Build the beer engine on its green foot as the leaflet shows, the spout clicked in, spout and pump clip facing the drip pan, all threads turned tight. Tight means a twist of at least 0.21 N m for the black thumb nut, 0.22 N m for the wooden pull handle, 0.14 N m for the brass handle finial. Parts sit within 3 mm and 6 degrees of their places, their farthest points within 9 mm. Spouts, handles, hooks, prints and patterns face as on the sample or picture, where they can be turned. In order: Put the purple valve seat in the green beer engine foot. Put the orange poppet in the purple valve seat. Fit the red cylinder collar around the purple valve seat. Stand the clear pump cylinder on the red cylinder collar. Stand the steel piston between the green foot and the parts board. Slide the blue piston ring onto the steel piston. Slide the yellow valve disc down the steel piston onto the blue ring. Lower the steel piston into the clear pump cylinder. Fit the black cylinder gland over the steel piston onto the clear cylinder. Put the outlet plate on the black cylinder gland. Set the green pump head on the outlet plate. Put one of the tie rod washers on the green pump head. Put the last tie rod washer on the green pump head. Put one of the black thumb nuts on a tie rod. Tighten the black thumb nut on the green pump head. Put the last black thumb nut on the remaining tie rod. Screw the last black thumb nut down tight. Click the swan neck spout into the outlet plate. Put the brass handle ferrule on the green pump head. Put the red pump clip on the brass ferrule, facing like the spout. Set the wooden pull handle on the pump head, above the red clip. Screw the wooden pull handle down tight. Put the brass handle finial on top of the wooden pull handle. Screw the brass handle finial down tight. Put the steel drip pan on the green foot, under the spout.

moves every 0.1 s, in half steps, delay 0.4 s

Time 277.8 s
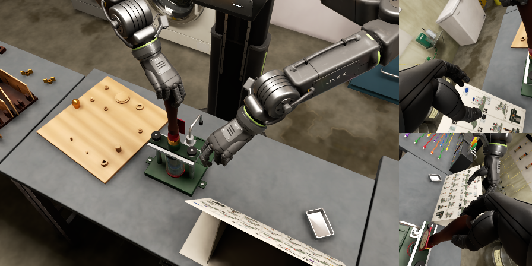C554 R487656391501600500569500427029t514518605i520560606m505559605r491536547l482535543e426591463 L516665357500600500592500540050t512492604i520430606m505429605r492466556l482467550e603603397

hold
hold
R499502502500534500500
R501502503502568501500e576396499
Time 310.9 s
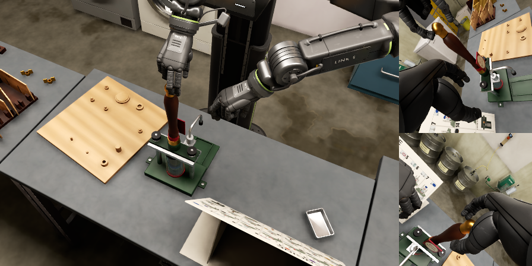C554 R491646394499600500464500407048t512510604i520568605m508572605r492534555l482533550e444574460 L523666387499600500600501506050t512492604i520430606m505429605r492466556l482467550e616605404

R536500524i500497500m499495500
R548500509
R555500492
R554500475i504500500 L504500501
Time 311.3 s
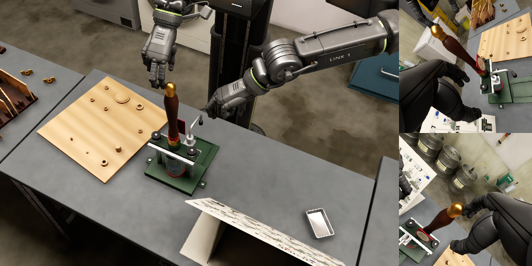C554 R484646400500600499463499407049t512510604i520570605m506572605r492534555l482533550e438573465 L521665388499600500600501506050t512492604i520430606m505429605r492466556l482467550e616605404

R537500462m501500500e533508470
R521502454i501502500m503504501e522512476
R496504455i500502500m503512502e502514488
R470506463m503517503e484514499
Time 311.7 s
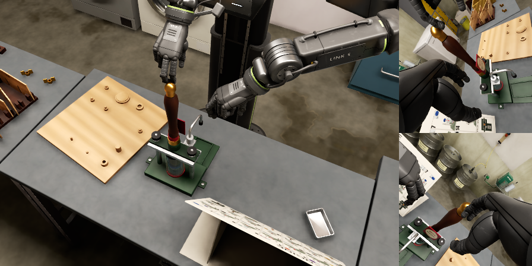C554 R492646402499600499462499407043t512510604i520566605m501565605r492534555l482533550e443572462 L521665388499600500600501506050t512492604i520430606m505429605r492466556l482467550e615605404

R448508485m503519502
R435504507m502520503
R435506532m499518502
R459500544m498504500
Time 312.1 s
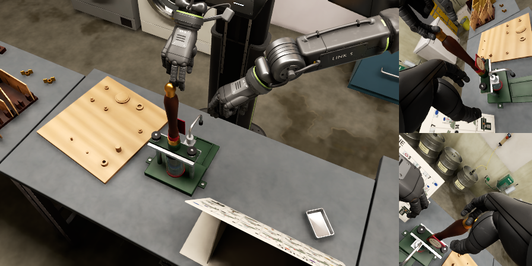C554 R495646395499600499464499407041t512510604i520568605m506558603r492534555l482533550e445573460 L523665388499600500600501506050t512492604i520430606m505429605r492466556l482467550e616605404

R492496546i499497500m498494500
R521496540i499496500m498491500
R540498525
R549500509m499496500e533492481
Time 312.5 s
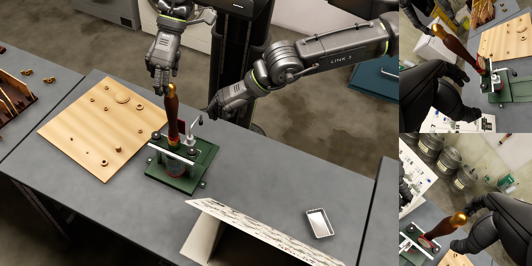C554 R485647396500600500464500407053t512510604i521572605m507578606r492534555l482533550e439574463 L521665387499600500600501506050t512492604i520430606m505429605r492466556l482467550e615605404

R554500490i502498500m500498500e543496472
R548500473i502501500e541502469
R532500464i502502500m501501500e530510472
R518502455m505506500e517516474
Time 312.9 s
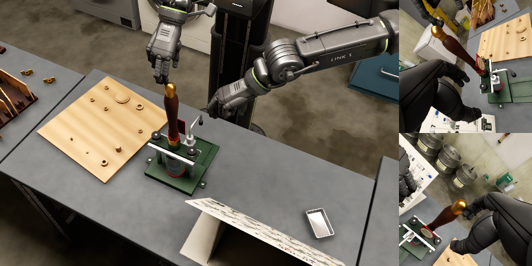C554 R487646403500600499463499407047t512510604i517567605m505570606r492534555l482533550e438573465 L521665388499600500600501506050t512492604i520430606m505429605r492466556l482467550e616605404

R496504455i500501500m505512501e498516487
R474506462m504517503
R467506479m502516503
Rm502517503
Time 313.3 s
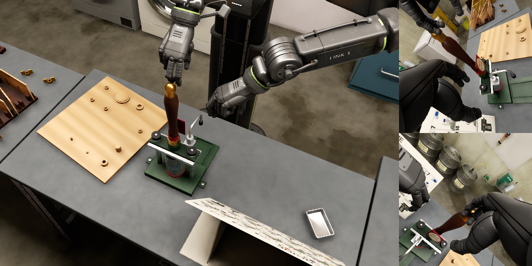C554 R494646400499600499462499407040t512510604i520567605m503557603r492534555l482533550e445572461 L521665389499600500600501506050t512492604i520430606m505429605r492466556l482467550e615605404

Rm500510501
Rm498497500
Rm497493499
hold
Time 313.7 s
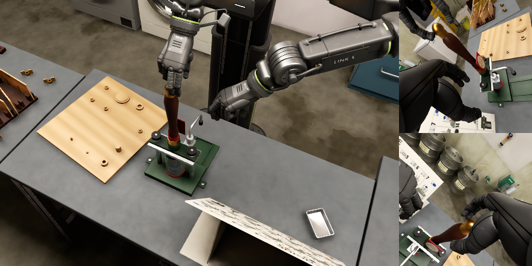C554 R492647393499600500464500407048t512510604i520568605m508572606r492534555l482533550e445574460 L522666387499600500600501506050t512492604i520430606m505429605r492466556l482467550e616605404

Rm499495499
R496500501
R487494496m500495500
R478488491
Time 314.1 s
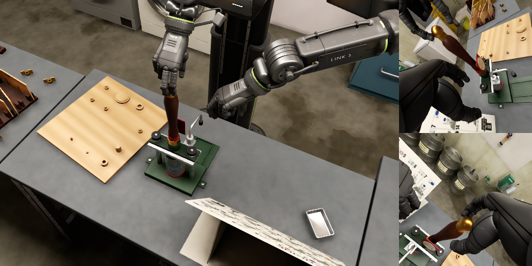C554 R491646394500600500464500407048t512510604i520568605m505572605r492534555l482533550e444574460 L522665388499600500600501506050t512492604i520430606m505429605r492466556l482467550e616605404

R473468493
R475454500m500500501
R484462503500494500500m500501500
R495482503500488500500m500502500
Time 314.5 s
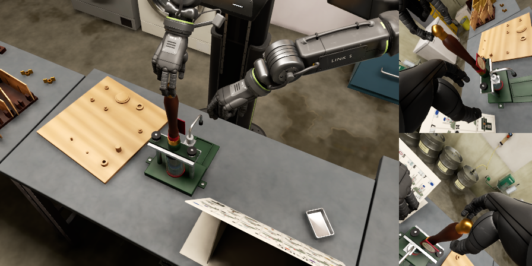C554 R489646392500600500464500407046t512510604i520568605m505568605r492534555l482533550e443574460 L522665388499600500600501506050t512492604i520430606m505429605r492466556l482467550e616605404

R502500501500478500500
R505510497500470500500e483514501
R503518499500464500500e479518502
R500522500500462500500t500503500i500497500m500497500
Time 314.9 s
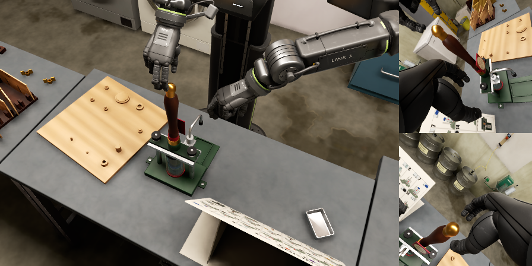C554 R486640392500600500466500406046t512510604i520568605m505568605r492534555l482533550e440573463 L522665388499600500600501506050t512492604i520430606m505429605r492466556l482467550e616605404

R499524502500462500500t500505500i500495500m500495500
R499524504499464497500t500505500m500495500
R499520504499472497500t500504500i500499500m500498500
R501516504500472500500t501513498i500494499m500494498r500500498l500500499
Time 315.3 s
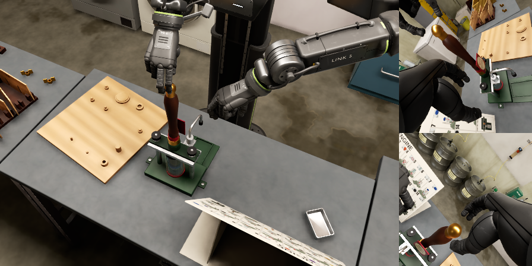C554 R487642391499600500482500402046t512510604i520568605m505569605r492534555l482533550e438575464 L522665387499600500600501506050t512492604i520430606m505429605r492466556l482467550e616605404

R501508504500446500500t500502500i500499500m500498500r500499500l500499500
R501504503500414500500t501512497i500493499m500493498r500500499l500500499
R497500501501390498500t500495501i500502501m500502501r500500501l500500501
R496498501499380497500
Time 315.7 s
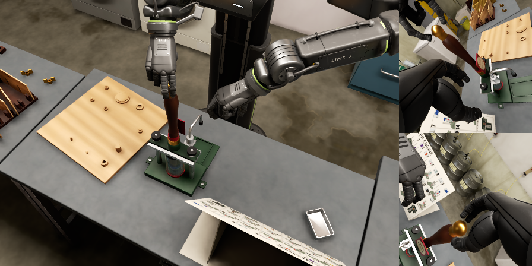C554 R487646391500600500502500400036t513515604i520564605m505564605r492534555l482533550e433580464 L522665388499600500600501506050t512492604i520430606m505429605r492466556l482467550e616605404

R496498501499378497500t499492501e472604476
R497498501499376497500t499497500
R501498503499374497500
R503498503499380497500e545564439
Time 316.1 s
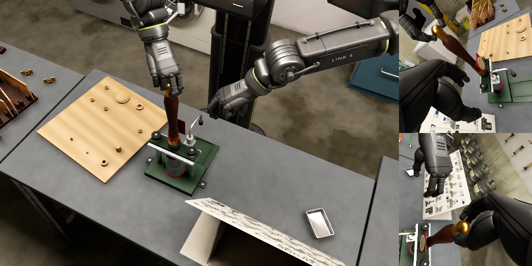C554 R487647391499600501550501414027t513520604i520560605m505560605r492534555l482533550e426588465 L522665388499600500600501506050t512492604i520430606m505429605r492466556l482467550e616605404

R503498505499414497500
hold
hold
Rt500503500i500496500m500497500
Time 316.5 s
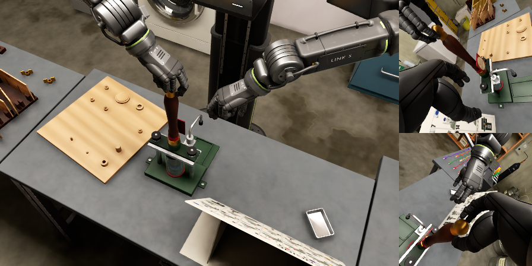C554 R487647391499600501598501478035t512515604i520563606m505563605r492534555l482533551e425607457 L522665387499600500600501506050t512492604i520430606m505429605r492466556l482467550e616605404

R499500504500500500500t500509500i500494500m500492500
Rt500511500i500494500m500489500
R499500502t500504500i500494500m500495500
Rt500501499i500498499m500499499
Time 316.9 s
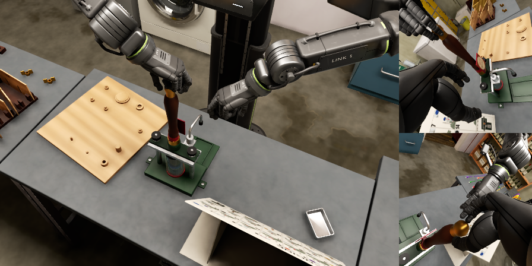C554 R487647391500600500600500497033t512516604i520562606m505562605r492534555l482533551e428609454 L522665388499600500600501506050t512492604i520430606m505429605r492466556l482467550e616605404

Rt501512496i499494498m500494497r500500499l501500498
Rt502524492i499490497m499489495r500500497
Ri499490497l501500498
R499498502500508500500t502521493r500500498l501500498
R499498502500546500500r500500498l500500498
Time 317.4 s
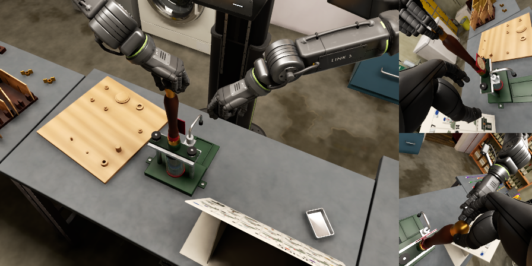C554 R487647391500600500600500497022t513521604i520555605m505556605r492534555l482533550e428609454 L522665388499600500600501506050t512492604i520430606m505429605r492466556l482467550e616605404

R499498502499588502500t501520493r500500498l500500498e463458545
R499498504497620501500r500500498l500500498
R499498504498632499500t501523491i498488496m500489495r500500498
R501498503499636497500t502526490i497487496m500487495r500500498l500500498e514382542
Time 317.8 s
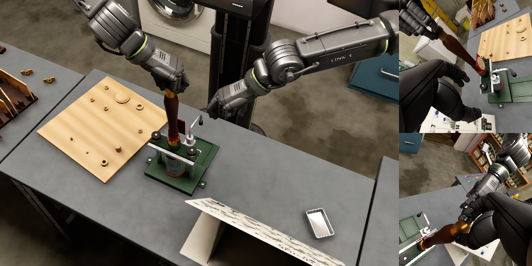C554 R487647391500600501599500489019t513523604i520555605m505555605r492534552l483533547e427609455 L522665388499600500600501506050t512492604i520430606m505429605r492466556l482467550e616605404

R499498502497628497500t503528488i497485495m500485494r500500498
R499496502497590497500r500501498l500501498
R499498502497548497500
Rt502525490i498487495m500487494
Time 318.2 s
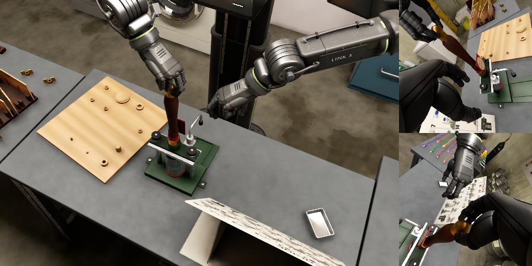C554 R487647391499600501573502432019t513523604i521555605m505555605r492534550l482533545e423599462 L522665388499600500600501506050t512492604i520430606m505429605r492466556l482467550e616605404

Rt502522493i498490497m500490496r499501499l500501499
Rt503525491i498488496m500488495
Rt503528489i498487496m500487494
R499498504502524501500t503529488i498486495m500486494r500501499
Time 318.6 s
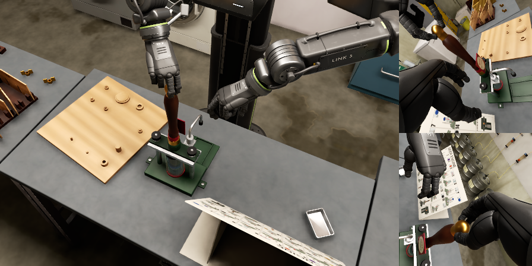C554 R487647391500600500532499405019t512523604i520554605m505555605r492534548l482534543e428584465 L522665388499600500600501506050t512492604i520430606m505429605r492466556l482467550e616605404

R499498504502568501500t502522492i498490497m500490496e549458486
R499498502502606501500t502520493
R499498502499628502500t502522492m499489495
R499498502497634501500t503525491i498488496m499487495
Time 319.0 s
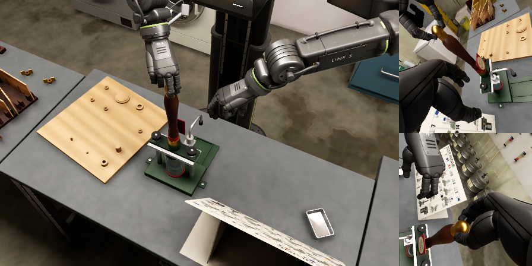C554 R487647391500600500528500404019t512523604i521554605m505555605r491535547l482535543e429583465 L522665388499600500600501506050t512492604i520430606m505429605r492466556l482467550e616605404

R499498504497636501500t504527489i497486495m500486494e614476452
R499498504497612501500t504529488e608478465
R499498504497570501500
hold
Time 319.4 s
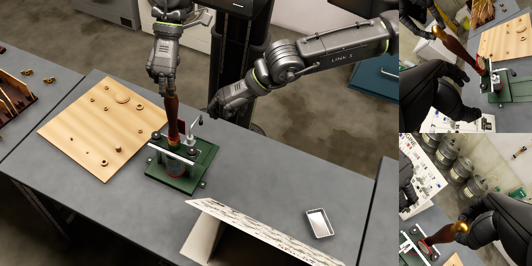C554 R487647391500600501462501408019t512523604i520554605m504555605r492536547l482535542e443575460 L522665388499600500600501506050t512492604i520430606m505429605r492466556l482467550e616605404

hold
hold
hold
Rt503522492i499489496m499489495
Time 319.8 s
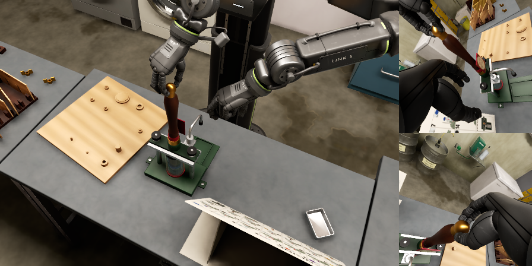C554 R487647391500600500423500436019t512523604i520555605m506555605r492536547l482535542e455572456 L522665387499600500600501506050t512492604i520430606m505429605r492466556l482467550e616605404

Rt501508498i500496499m500496499
Rt500499500i500501500m500501500
Rt500499500i499502500
R499498504t500499500i499502500m500502500
Rt500498500i499502500m500502500
Rt500495500i500505500m500505500r500499501l500500501
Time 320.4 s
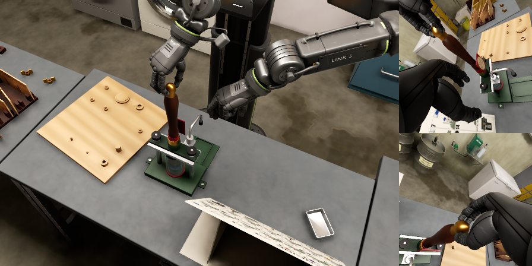C554 R487647391500600499422500438021t512522604i520555605m506556606r492536547l482535542e457572456 L522665388499600500600501506050t512492604i520430606m505429605r492466556l482467550e616605404

Rt500494500i500505500m500505500r500499503l500499503
Rt501496500r500499506l500498505
Rt501499500r500499505l500499503
R499498504500492500500
R499498504500456500500r500500502l501500501
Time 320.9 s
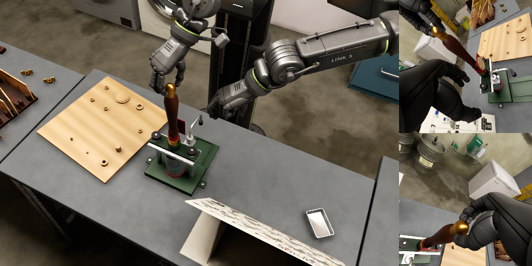C554 R487647391500600499422500438030t512518604i519560605m506560606r492535547l482535543e457572456 L522665388499600500600501506050t512492604i520430606m505429605r492466556l482467550e616605404

R499500504502412501500r500500502
R499500504500380500500l500500501e384534534
R496498505501368498500r500500502l500500501
R496498505499364497500l500500501
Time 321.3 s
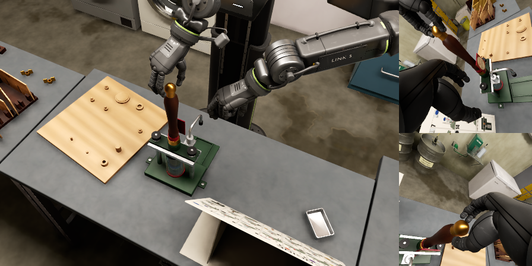C554 R487647391500600500422500437035t513516604i519563605m506563606r492534553l481533547e456572456 L522665388499600500600501506050t512492604i520430606m505429605r492466556l482467550e616605404

R497498503499364497500l500500501e402566532
R499498502498364499500l500500501
R500498500496364499500l500500501
R498498499497364497500
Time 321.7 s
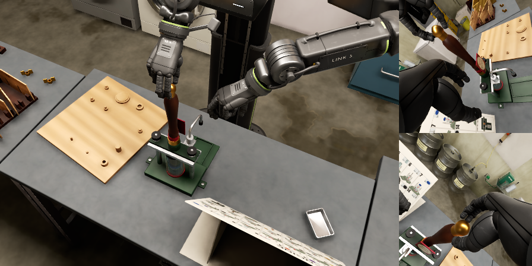C554 R487647391500600501472501404034t513516604i519563605m506563606r492534555l482533548e440576461 L522665388499600500600501506050t512492604i520430606m505429605r492466556l482467550e616605404

R496498501499362496500
R497500501501362496500e515602448
R501498504499368496500e543568436
R505498504499406496500
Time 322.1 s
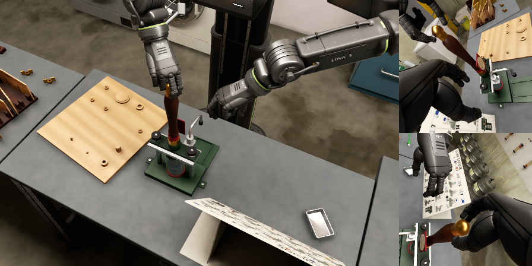C554 R487647391498600501558502419034t513516604i519563605m506563606r492534556l482533549e423594464 L522665388499600500600501506050t512492604i520430606m505429605r492466556l482467550e616605404

hold
R501498504
R498498506500496500500t500503500i500497500m500496500
Rt500508500i500491500m500491500
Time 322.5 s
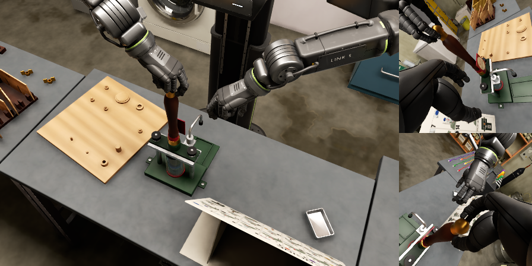C554 R486647391499600500597501476034t513516604i519563605m506563606r492534556l482533550e425606457 L521665387499600500600501506050t512492604i520430606m505429605r492466556l482467550e616605404

Rt500504500i501496500m500496500
Rt501509498i500496499m499496498r500500499l501500500
Rt502519494i499492497m499491496r500500497l501500498
Rt503528489i498487496m499486494
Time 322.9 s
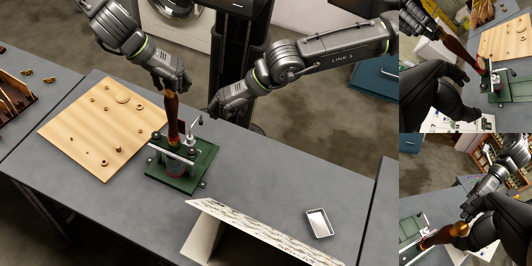C554 R487647391500600500600500497033t513516604i519562605m506562606r492534556l482533550e428608454 L522665388499600500600501506050t512492604i520430606m505429605r492466556l482467550e616605404

R499498504500508500500t502528489i498487496
R499498502500546500500t502528489i498486496m500487495r500500498l500500498
R499498502499590502500r500500498e461456549
R501498503499620502500r500500498l500500498
